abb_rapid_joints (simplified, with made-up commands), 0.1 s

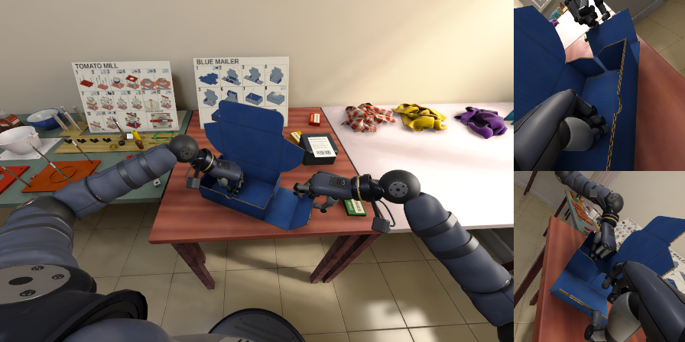R joints 39 38 -44 110 88 -59 -36, 460 -31 64, 6 37 -93, 12 92 37, 22, tips 17 22 105, 16 75 108, 6 43 74, -10 40 66, -21 39 60. L joints 37 58 -43 113 80 -63 -23, 471 204 16, 1 -1 -100, -46 89 -1, 0, tips 15 -49 122, 22 -48 124, 5 -46 123, -10 -43 56, -22 -42 51. Torso joints 611. Base. Camera 123 20 523, 66 19 -73, 28 -96 0
T_ROB_R: MoveAbsJ [39.3,37.8,-43.8,110.2,87.7,-59.1,-35.7], v10, fine, tool0;
T_ROB_R: g_MoveTo 22.4;
T_ROB_R: Set_thumb [17.1,21.8,104.5];
T_ROB_R: Set_index [16.3,74.9,107.6];
T_ROB_R: Set_middle [6.4,43.4,74.2];
T_ROB_R: Set_ring [-9.7,39.9,66.0];
T_ROB_R: Set_little [-20.9,38.8,59.6];
T_ROB_L: MoveAbsJ [37.0,57.8,-42.8,112.5,80.0,-63.3,-23.1], v10, fine, tool0;
T_ROB_L: g_MoveTo 0.0;
T_ROB_L: Set_thumb [14.7,-48.6,122.1];
T_ROB_L: Set_index [21.6,-47.7,123.8];
T_ROB_L: Set_middle [5.0,-45.8,123.0];
T_ROB_L: Set_ring [-10.2,-42.8,56.3];
T_ROB_L: Set_little [-21.9,-41.6,50.9];
Set_torso [611.0];
Set_base [0.0,0.0,0.0];

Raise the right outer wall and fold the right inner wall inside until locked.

T_ROB_R: MoveAbsJ [40.8,34.6,-45.5,108.4,85.5,-59.0,-34.1], v150, fine, tool0;
T_ROB_R: Set_thumb [17.7,21.7,104.7];
T_ROB_R: Set_index [15.6,74.9,108.3];
T_ROB_R: Set_middle [6.4,43.4,74.3];
T_ROB_R: Set_ring [-10.5,40.0,66.1];
T_ROB_R: Set_little [-21.4,39.0,59.1];
T_ROB_L: MoveAbsJ [36.3,57.4,-43.5,111.2,79.6,-62.8,-24.2], v80, fine, tool0;
T_ROB_L: Set_thumb [19.2,-73.6,108.1];
T_ROB_L: Set_index [19.4,-36.1,118.2];
T_ROB_L: Set_middle [4.5,-35.5,116.8];
T_ROB_L: Set_ring [-10.8,-43.0,56.9];
T_ROB_L: Set_little [-21.5,-41.6,50.8];
Set_torso [609.9];
